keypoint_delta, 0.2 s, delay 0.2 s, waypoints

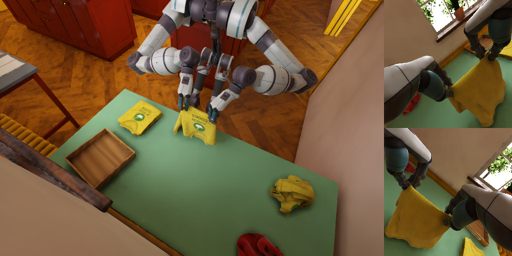R -17 732 654, -6 98 -21, -25 -22 -94, 3, tips 21 43 154, 30 66 155, 5 68 155. L 128 733 573, -15 98 -16, 66 21 72, 0, tips 22 -45 154, 32 -66 156, 6 -62 154. Base. Camera 974, 2 82 58, 100 -2 0

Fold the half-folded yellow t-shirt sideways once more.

R482524465501500504503503512t503526490i499483493m501492496 L480524466507500506507502506t502474491i497517493m500506497 B501500500
